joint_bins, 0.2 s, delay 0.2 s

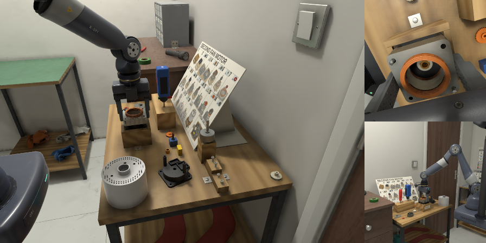R joints -33 37 89 0 54 -56, 435 249 96, 0 1 -100, 100 -1 0, 76. Torso joints 476. Base. Camera 435 -463 468, 20 85 -50, 97 -23 -1

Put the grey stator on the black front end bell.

128 127 128 128 129 128 149 128 128 128 128
